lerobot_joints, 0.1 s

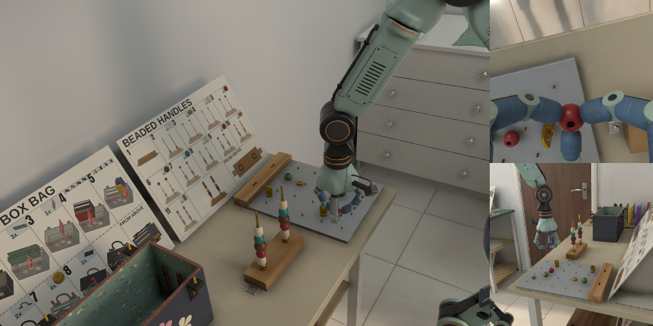R joints -10 24 119 -3 29 -21, 395 73 875, -1 0 -100, 84 55 -1, 17, tips 0 -17 132, 14 8 132, -14 8 132. Torso joints 271. Base. Camera 231 906 1610, 35 -75 -56, -93 -36 -10
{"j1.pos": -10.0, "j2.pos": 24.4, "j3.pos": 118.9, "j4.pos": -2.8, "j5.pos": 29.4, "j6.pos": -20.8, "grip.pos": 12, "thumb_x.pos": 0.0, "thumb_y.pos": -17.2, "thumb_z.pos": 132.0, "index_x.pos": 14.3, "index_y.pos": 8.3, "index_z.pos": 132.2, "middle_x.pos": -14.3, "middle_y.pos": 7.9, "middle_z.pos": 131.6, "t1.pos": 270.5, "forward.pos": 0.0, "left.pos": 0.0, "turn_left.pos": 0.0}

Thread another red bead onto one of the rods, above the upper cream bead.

{"j1.pos": -12.5, "j2.pos": 21.1, "j3.pos": 113.9, "j4.pos": -2.7, "j5.pos": 37.8, "j6.pos": -20.5, "grip.pos": 2, "thumb_x.pos": 0.0, "thumb_y.pos": -15.6, "thumb_z.pos": 131.1, "index_x.pos": 11.9, "index_y.pos": 6.9, "index_z.pos": 130.6, "middle_x.pos": -12.2, "middle_y.pos": 6.8, "middle_z.pos": 130.3, "t1.pos": 270.5, "forward.pos": -0.1, "left.pos": 0.0, "turn_left.pos": 0.0}
